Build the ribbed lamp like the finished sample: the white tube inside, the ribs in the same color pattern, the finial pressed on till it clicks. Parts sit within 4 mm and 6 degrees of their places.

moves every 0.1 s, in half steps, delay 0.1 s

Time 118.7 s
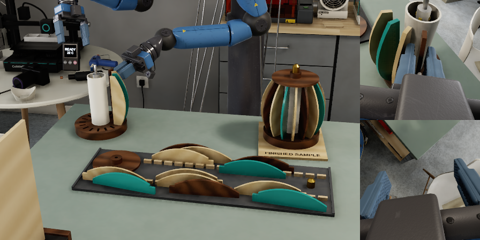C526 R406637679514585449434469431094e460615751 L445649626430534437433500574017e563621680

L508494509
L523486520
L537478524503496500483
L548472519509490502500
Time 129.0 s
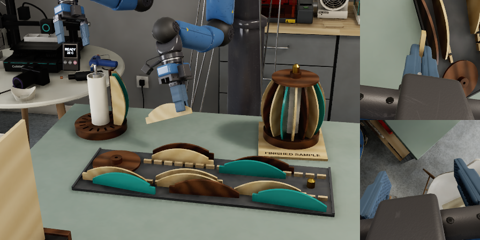C526 R406637679514585449434469431094e460615751 L498656581519586453437474427005e531627672

L455478556475526486500
L456478557475524486500
L458480558475524486500
L461482558477524487500
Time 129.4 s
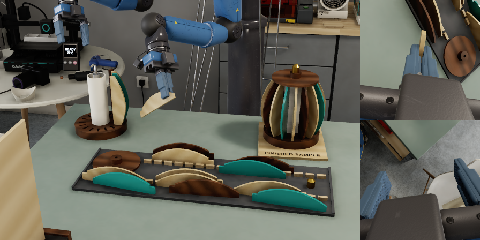C526 R406637679514585449434469431094e460615751 L487651594518573434421470446005e540626679

L461482558477524487500
L461482558474526488500
L461484558474526488500
L463486558476524489500
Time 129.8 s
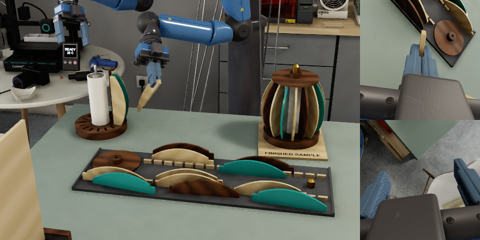C526 R406637679514585449434469431094e460615751 L478647607510557418410470468005e548625679

L462484556476524489500
L460486555476524489500
L459486557474524488500
L459486557474524488500
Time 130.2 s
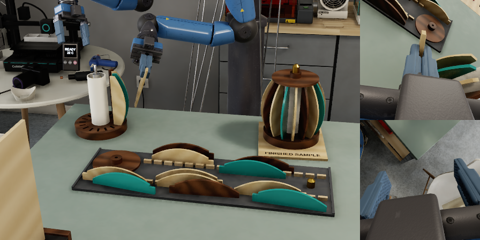C526 R406637679514585449434469431094e460615751 L470643620497540408404474492005e551625674

L456486554476524489500
L454488550476524489500
L452488549474524488500
L449490544473524489500
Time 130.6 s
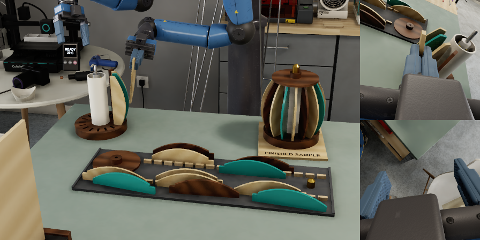C526 R406637679514585449434469431094e460615751 L460640632483522404402483514005e548625670

L446490537475524491500
L448492528476522489500
L452496513479520491500
L461504482488512496500
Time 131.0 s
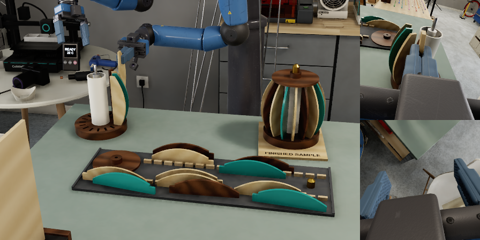C526 R406637679514585449434469431094e460615751 L449638641467505406406496533005e543626670

L473512456496504499500
L481514453
L486512462
L493506480
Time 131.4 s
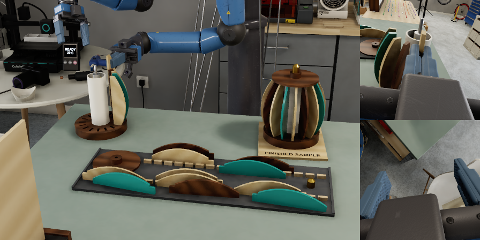C526 R406637679514585449434469431094e460615751 L441640634462500408408500538005e541626672

hold
hold
hold
hold
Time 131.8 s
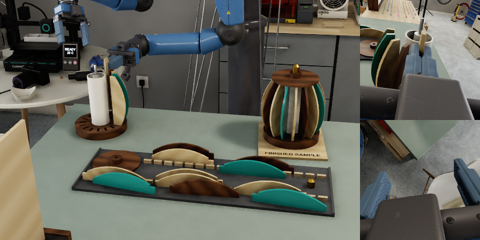C526 R406637679514585449434469431094e460615751 L440641632462500408408500538005e540626672

L499504492
L495510486
L496512492
L500514497
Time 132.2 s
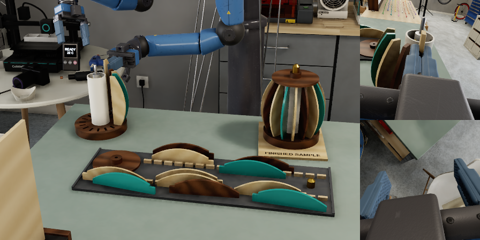C526 R406637679514585449434469431094e460615751 L440642630462500408408500538005e540626673

L500514500
L502512501
L502512501
L500510500
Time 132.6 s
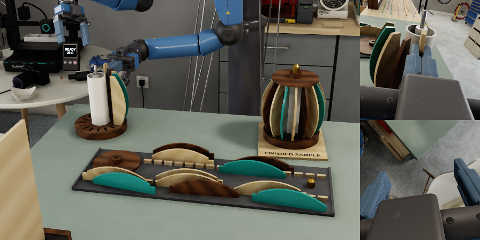C526 R406637679514585449434469431094e460615751 L440645630462500408408500538005e539626673

L500506500
hold
hold
hold
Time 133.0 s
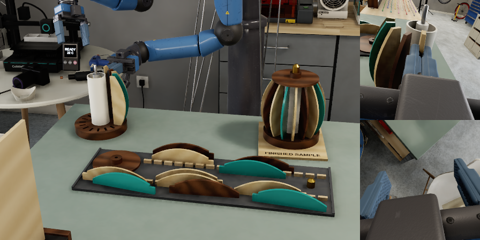C526 R406637679514585449434469431094e460615751 L440647630462500408408500538005e539626673

L501506498
L503512500500504500500
L504508498498510499500
L508502496498516499500
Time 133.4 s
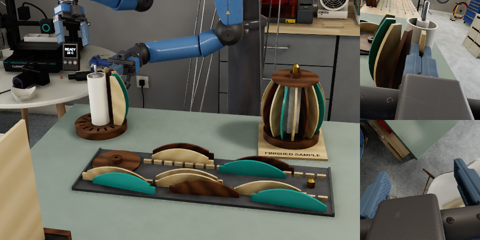C526 R406637679514585449434469431094e460615751 L440648630460500408408500540005e539626673

L512500494500524497500
L513500493500532500500
L513500490500534500500
L512500491498534499500
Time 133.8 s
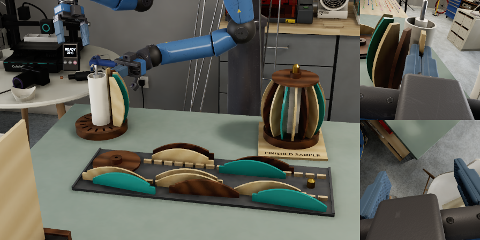C526 R406637679514584449434469431094e460615751 L442648628444500417417499556005e550625672

L509500495498530499500
L506500495498526499500
L504500495498520499500
L504500498500512500500
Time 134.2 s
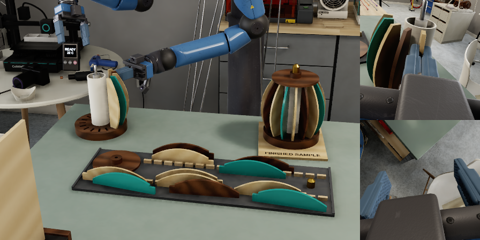C526 R406637679514585449434469431094e460615751 L444648626429500430430500571005e560622677

L503500500501508498500
hold
hold
hold
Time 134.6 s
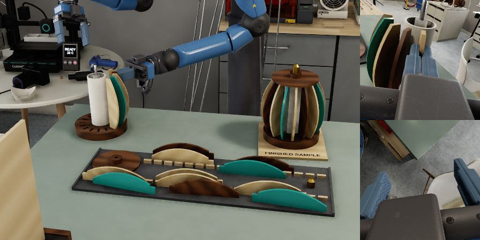C526 R406637679514585449434469431094e460615751 L445648626427500432432500573005e562622679

hold
hold
hold
L500500503498502499512
hold
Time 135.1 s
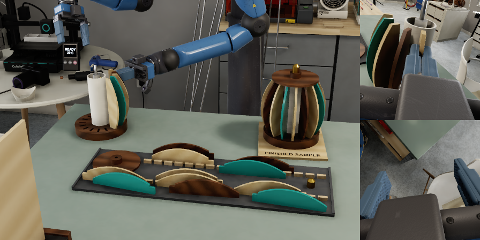C526 R406637679514585449434469431094e460615751 L445648626427500432432500573005e562622679

L499500502500504500500
hold
L505498504
L518498516
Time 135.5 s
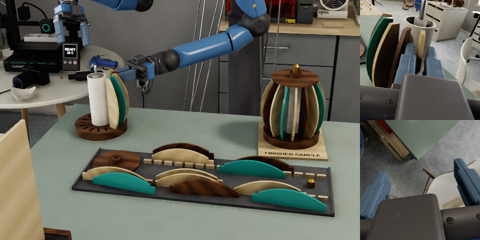C526 R406637679514585449434469431094e460615751 L445649626426500433433500574017e562622679

L533496526501498498496
L548492517507492500500
L554490499513486503500
L549488475518478503500
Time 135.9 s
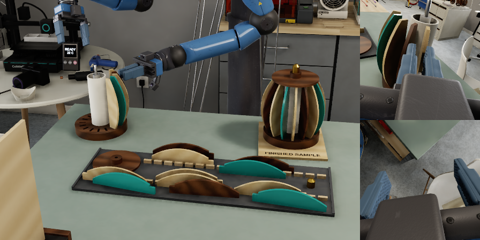C526 R406637679514585449434469431094e460615751 L453648630429502430430497571013e569619677

L540488455520472503500
L531490446523470503500
L525492444522470504500
L520494445522470504500
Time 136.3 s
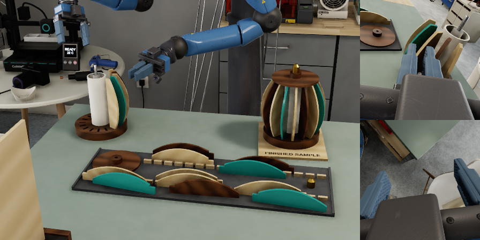C526 R406637679514585449434469431094e460615751 L462645620444513418417485554013e572618679

L515494444522470504500
L511496443522470504500
L508498443522470504500
L508502443524470505500
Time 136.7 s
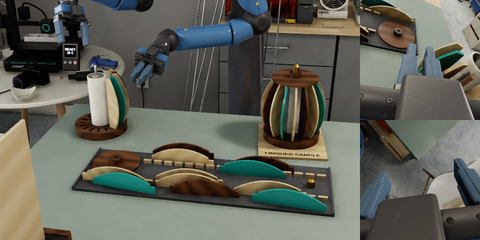C526 R406637679514585449434469431094e460615751 L465644607463526411408475531013e564621683

L510502445524470505500
L511502446524470505500
L516504447524472505500
L524506445524472505500
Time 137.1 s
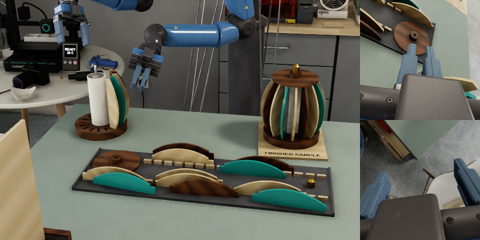C526 R406637679514585449434469431094e460615751 L467645595482541411406467504013e551624682

L530508445525472507500
L538512444525472507500
L548514444524474508500
L560518445525474509500
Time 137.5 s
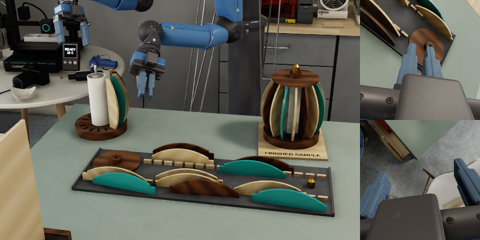C526 R406637679514585449434469431094e460615751 L474648582497557418409464478013e540626679

L567520446525474509500
L573520445524474511500
L577522446526474512500
L580524448526474512500
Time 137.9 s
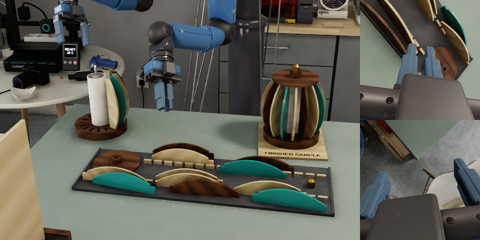C526 R406637679514585449434469431094e460615751 L489652570507572431419463454013e533627674

L582522449524476511500
L583522451525476509500
L584522453526474512500
L585520455526474512500
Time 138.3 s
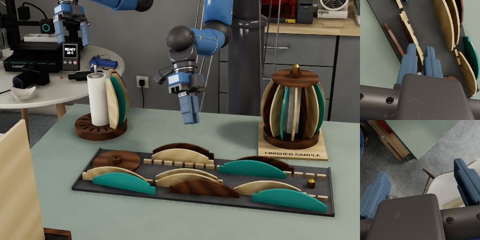C526 R406637679514584449434469431094e460615751 L508658559511585449433468433013e528626664

L585520455524476511500
L584518456524476511500
L583518458526476512500
L582518459526476512500
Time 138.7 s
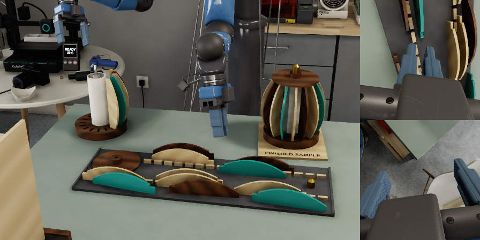C526 R406637679514584449434469431094e460615751 L526662549510594468450477416013e529623648

L579516462526476512500
L576516463526476512500
L571516466524476511500
L561516473521480509500
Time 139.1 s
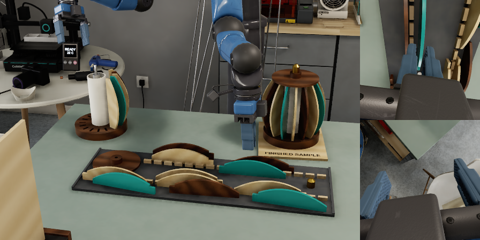C526 R406637679514585449434469431094e460615751 L544666540504599489468491406013e535615628

L545516481515484507500
L523520490509492505500
L508522496
L503514500500498500500
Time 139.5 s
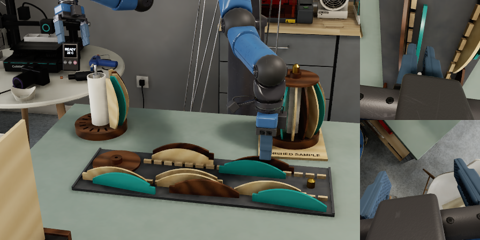C526 R407637679514585449434469431094e460615751 L552671536500600500478500403013e541605616

hold
hold
hold
L498520503
L498538503500502500500
